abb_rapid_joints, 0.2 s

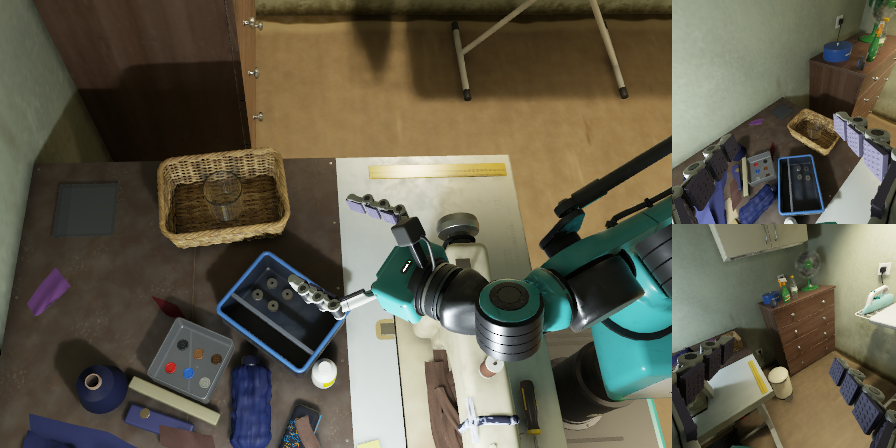R joints 23 4 141 79 87 116, 446 -81 448, 43 88 -20, 77 -48 -42, 116. L joints 113 -1 118 62 64 107, 24 713 497, 56 71 -42, 80 -59 6, 116. Torso joints 218. Camera -305 751 1227, 43 -7 -90, -5 -100 5
T_ROB_R: MoveAbsJ [22.8,4.3,141.4,78.6,86.6,115.9], vmax, fine, tool0;
T_ROB_R: g_MoveTo 116.0;
T_ROB_L: MoveAbsJ [113.2,-1.0,117.5,62.4,64.3,106.9], vmax, fine, tool0;
T_ROB_L: g_MoveTo 116.0;
Set_torso [217.9];

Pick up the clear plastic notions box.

T_ROB_R: MoveAbsJ [22.8,4.2,141.3,78.6,86.6,115.9], vmax, fine, tool0;
T_ROB_L: MoveAbsJ [110.8,8.4,120.5,54.7,59.7,112.4], vmax, fine, tool0;
T_ROB_L: g_MoveTo 95.0;
